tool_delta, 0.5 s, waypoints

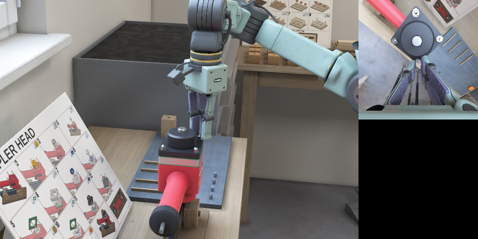R 61 427 1106, 0 100 0, -56 0 83, 12. Base. Camera 628, 1 34 94, 100 -3 0

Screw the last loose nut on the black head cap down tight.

R501494500500500581503
